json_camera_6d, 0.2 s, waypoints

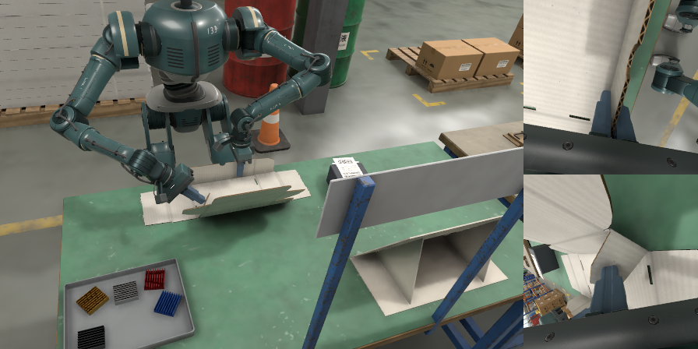R -185 74 1167, 67 51 54, -71 64 28, 0. L -78 -10 1343, -8 77 64, -32 -62 71, 3. Base. Camera 1679, 9 -76 -65
{"right": {"position": [-0.185, 0.074, 1.167], "rotation": [0.209, 0.573, -0.792, -0.714, 0.643, 0.277], "gripper": 0.000}, "left": {"position": [-0.078, -0.010, 1.343], "rotation": [-0.945, 0.148, -0.293, -0.319, -0.624, 0.713], "gripper": 0.003}, "base": [0.000, 0.000, 0.000]}

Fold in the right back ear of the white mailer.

{"right": {"position": [-0.157, 0.090, 1.178], "rotation": [0.211, 0.575, -0.790, -0.713, 0.643, 0.278], "gripper": 0.000}, "left": {"position": [-0.078, -0.008, 1.344], "rotation": [-0.944, 0.147, -0.295, -0.320, -0.627, 0.710], "gripper": 0.000}, "base": [0.000, 0.000, 0.000]}
